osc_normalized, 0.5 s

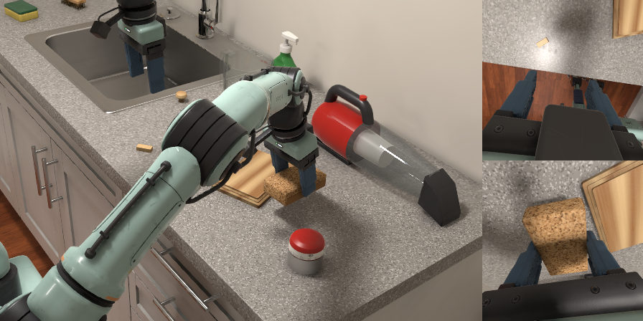R 554 3 72, 26 2 -97, -7 100 0, 61. L 396 283 208, 8 -1 -100, -2 -100 1, 72. Camera -166 -738 794, 52 65 -56, 80 -59 5

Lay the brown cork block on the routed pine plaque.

[0.022, 0.549, -0.012, 0.004, 0.000, 0.327, -0.13, 0.453, 0.437, -0.358, -0.009, -0.239, -0.041, -0.11]
